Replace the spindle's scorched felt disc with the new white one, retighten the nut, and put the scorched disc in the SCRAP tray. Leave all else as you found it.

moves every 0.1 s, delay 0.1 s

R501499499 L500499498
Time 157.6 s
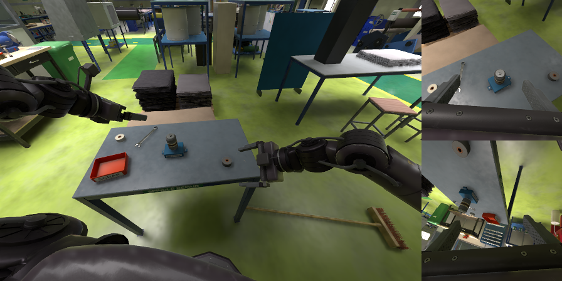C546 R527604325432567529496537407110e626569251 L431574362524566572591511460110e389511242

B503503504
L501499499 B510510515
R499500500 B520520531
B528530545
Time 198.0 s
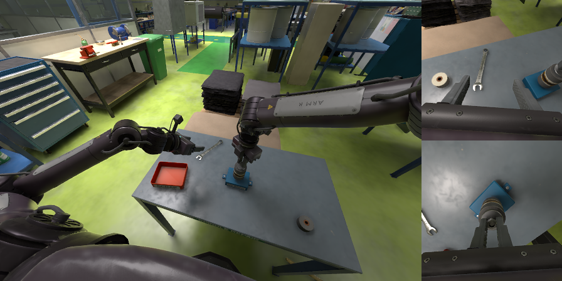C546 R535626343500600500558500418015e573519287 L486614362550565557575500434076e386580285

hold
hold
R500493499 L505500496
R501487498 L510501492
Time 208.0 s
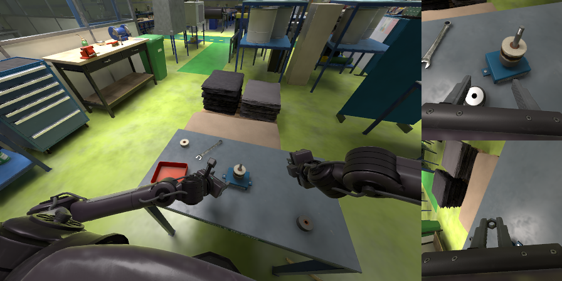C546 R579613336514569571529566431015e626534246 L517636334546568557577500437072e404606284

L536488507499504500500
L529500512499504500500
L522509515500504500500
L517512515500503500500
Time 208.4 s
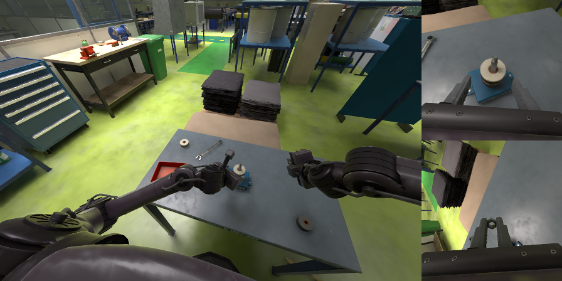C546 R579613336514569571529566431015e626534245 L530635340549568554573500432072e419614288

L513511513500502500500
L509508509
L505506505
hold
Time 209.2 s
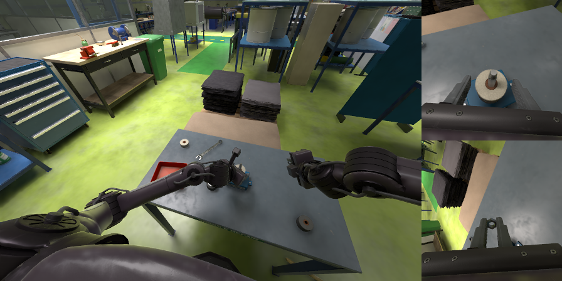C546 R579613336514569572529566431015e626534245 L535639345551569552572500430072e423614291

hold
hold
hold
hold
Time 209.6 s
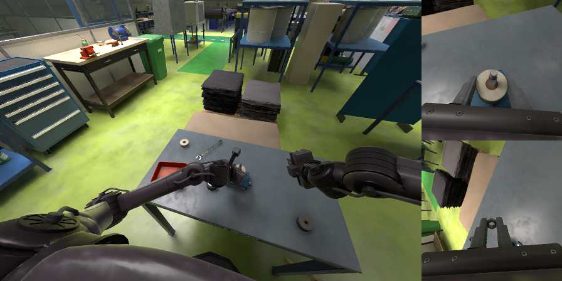C546 R579613336514569571529566431015e626534245 L535639345551569552572500430053e423614291

hold
L499500499500500500492
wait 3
L499494499
L500486498e508505496
L500474498e516510494
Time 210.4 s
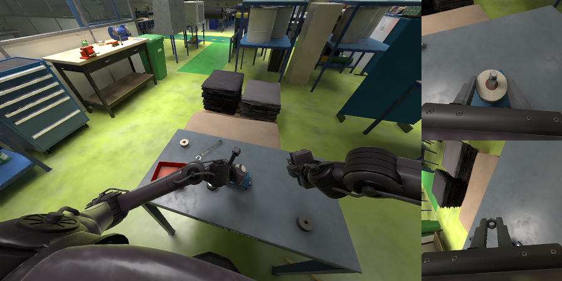C546 R579613336514569571529566431015e626534245 L535637344550569552572500430053e424615290

L500465498e526514492
L500459498e541518488
L498459498500499500500e556520482
L486465500500494499500e558519471
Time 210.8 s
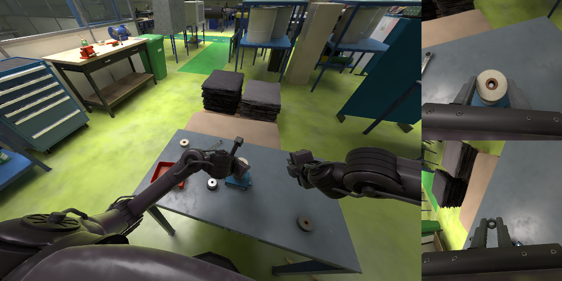C546 R579613336514569571529566431015e626534245 L535621344551568552572500431053e441622285

L471477503500489500500e547516460
L457494504500488500500e510512464
L449508504500488500500e470505479
L445513505500488501500e447499490
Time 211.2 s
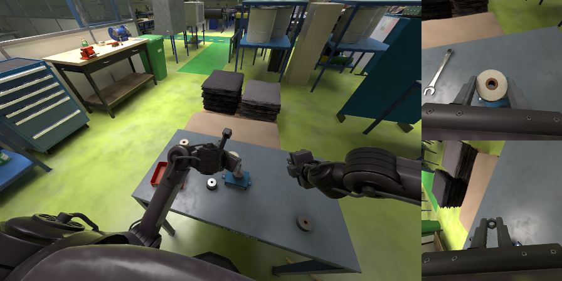C546 R579613336514569572529566431015e625534246 L518618346541568560583500444053e445627270

L446513505500488500500e439492494
L447513504500488500500
L448513503500488500500
L448513503500488500500
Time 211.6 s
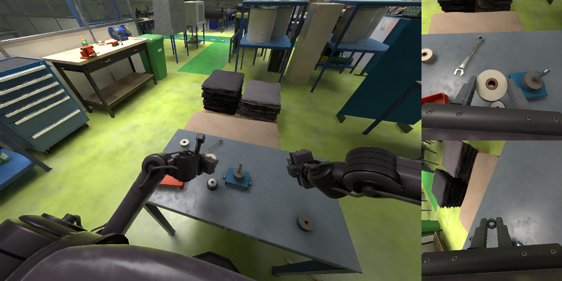C546 R579613336514569571529566431015e626534245 L496624348530569566591500460053e418621266

L448514504500488500500
L447514504500488500500
L448514503501488501500e450453485
L449515502501489501500
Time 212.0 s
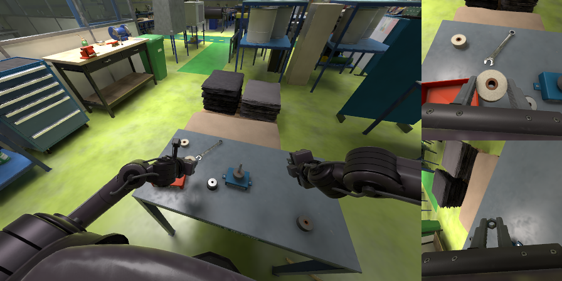C546 R579613336514569572529566431015e627534245 L473630350517569571597500477053e392602260

L451517503501489500500
L459519503500489500500
L468520501500490501500e491483494
L479517500500492501500
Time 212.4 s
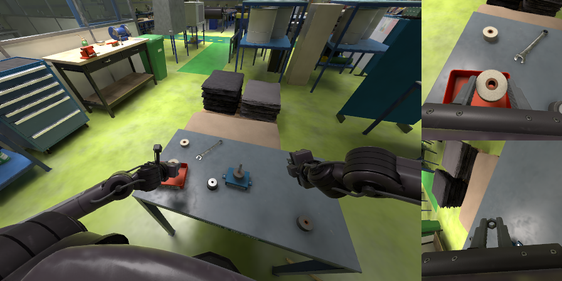C546 R579613337514569571529566431015e627534246 L455639351506569572600500492053e382587256

L489511500501495500500
L495505499501497500500
L499501498500499500500
hold
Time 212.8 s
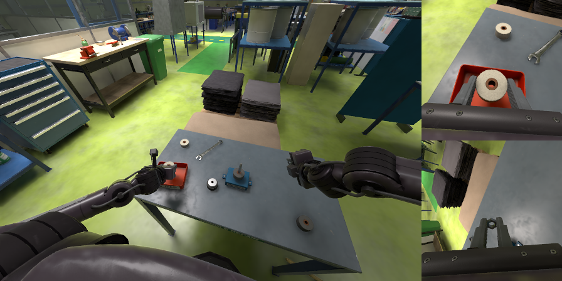C546 R579613336514569571529566431015e626534246 L452642351502568573600500497053e381585256

hold
L500505499
L500511499
L500519500
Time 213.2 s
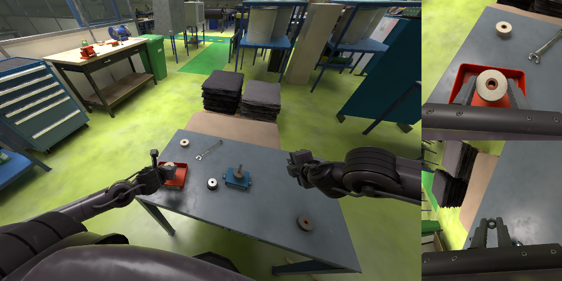C546 R579613337514569571529566431015e626534246 L452645351502568573600500497053e381585258

L499525500
L499524500
L500518499
L500512498
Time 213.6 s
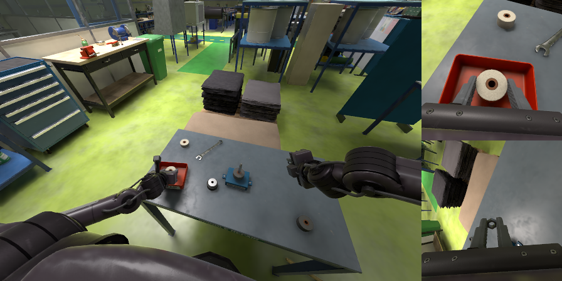C546 R579613336514569571529566431015e627534246 L452655352502568573600500497053e383588260

L500508498
L500504499
hold
hold
L500499499
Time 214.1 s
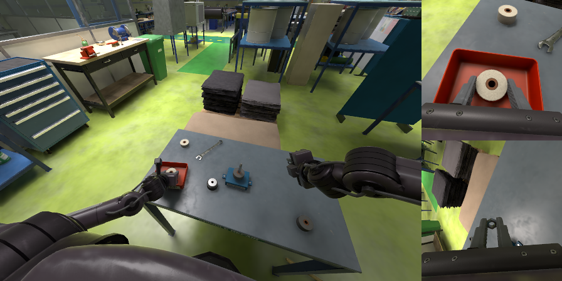C546 R579613337514568572529566431015e626534246 L452657352502568573600500497053e383589260

hold
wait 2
L500499499500500500513
hold
hold
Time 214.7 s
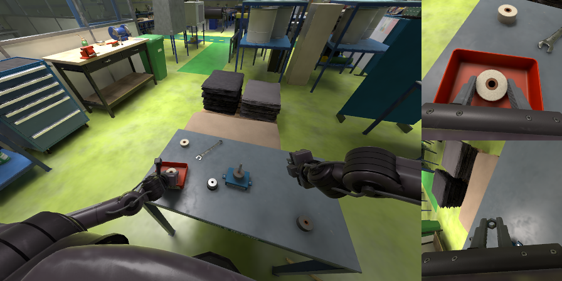C546 R579613336514569571529566431015e626534246 L452657352502569573600500497053e383589260

hold
hold
hold
L500498499
L500494499
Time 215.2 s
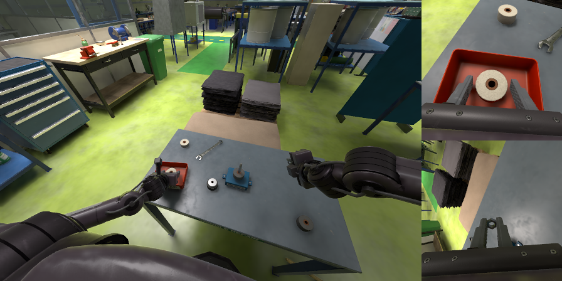C546 R579613336514569571529566431015e626534246 L452657352502569573600500497066e383589260

L500487499501500500500
L501476501501501500500
L502472508502501500508
L505478523502501500500
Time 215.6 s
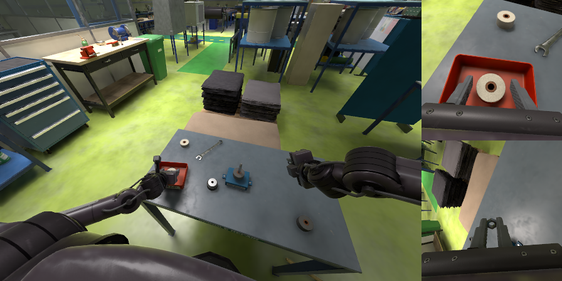C546 R579613337514569572529566431015e626534246 L452649353503568574600500496066e381585261

L507487537502501500500
L508496544502501500500
L509503545502502499500e525532519
L510505546503502499500e526529522
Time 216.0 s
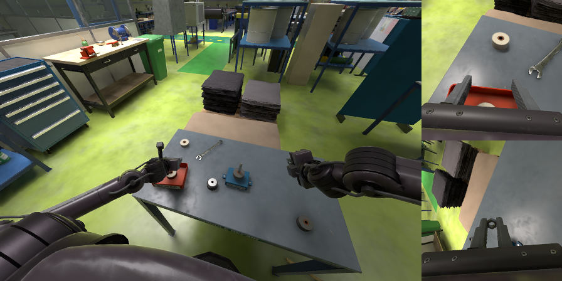C546 R579613337514569571529566431015e626534246 L455645369504565576600500495074e389597267

L510505545e527524525
L509504545502501500500e527519527
L509504543502501500500e526515527
L507504538502501500500e524511524
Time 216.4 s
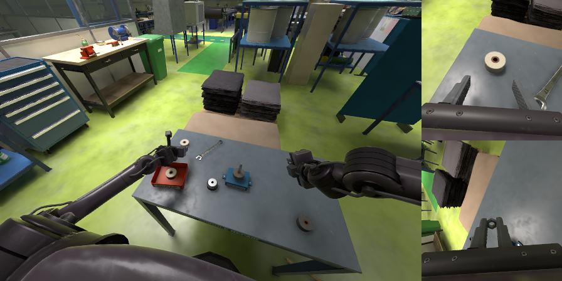C546 R579613336514569571529566431015e626534245 L459648390505563578600500493074e401606279

L506502530502501500500e519507520
L504501519502501500500e513504514
L501501510
L500500503
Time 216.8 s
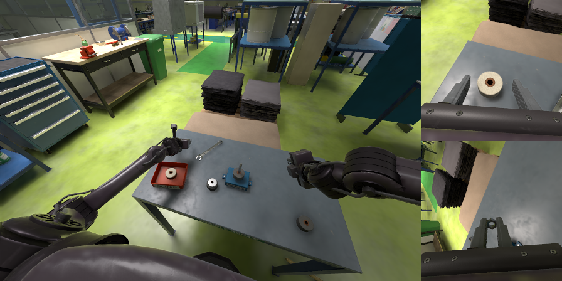C546 R579613336514569571529566431015e626534245 L461649402506561579600500492074e406607284

L500499500
hold
hold
hold
hold
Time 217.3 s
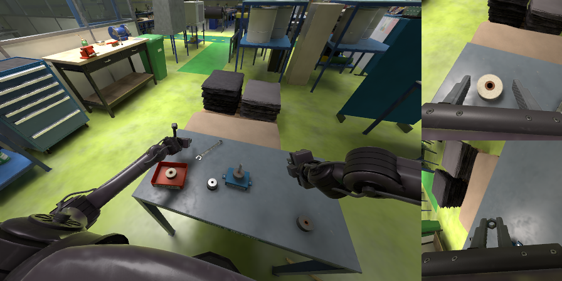C546 R579613336514569571529566431015e626534245 L461649403507561579600500492074e407607285

L499499499
hold
L499500499
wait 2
L500503501
L500508503
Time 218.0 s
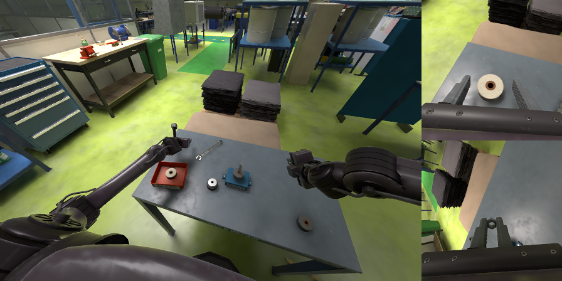C546 R579613336514569571529566431015e626534245 L461650403507561579600500492074e407608285

L500514505
L499518505
L500516502
L500511500
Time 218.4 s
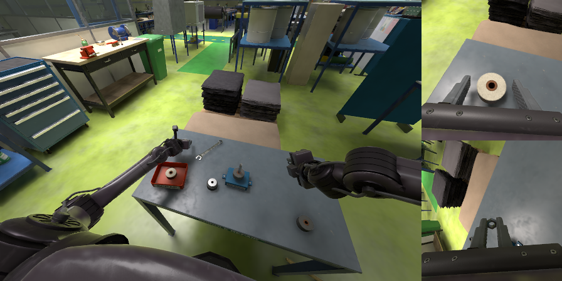C546 R579613336514569571529566431015e626534245 L461657405507561579600500492074e409609286

L500506499
hold
hold
L500498499500500500473
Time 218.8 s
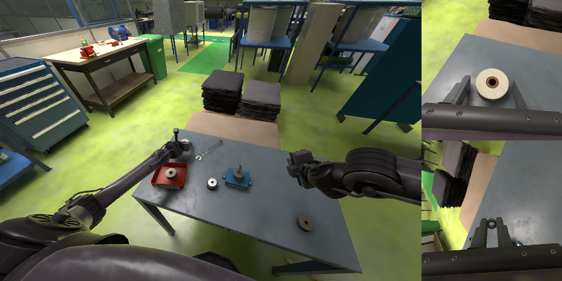C546 R579613336514569571529566431015e626534245 L461659405507561579600500492074e410609286

hold
hold
hold
hold
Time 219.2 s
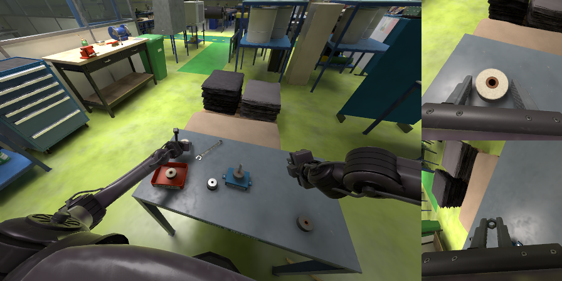C546 R579613336514569571529566431015e626534245 L461659405507561579600500492053e410609286

hold
hold
L500499499500500500492
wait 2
L500494499
L501487498500502500500
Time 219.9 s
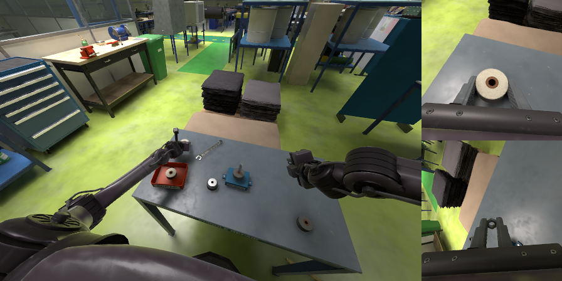C546 R579613336514569571529566431015e626534245 L461658405507561579600500492052e409609286

L503478496500504500500
L508470493500506500500
L518467485500509500500e495497497
L528470477500510500500
